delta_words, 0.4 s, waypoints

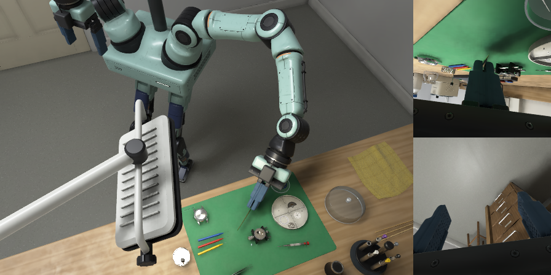R -324 558 691, 0 100 0, 90 0 -43, 94. L 123 793 331, -42 64 -64, 83 -1 -56, 2. Camera 828, 0 82 57, 100 0 0

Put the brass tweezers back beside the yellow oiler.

R right 0 L left 47 up 13 near 75 tipnear 4 cw 8 tipright 5 close 2
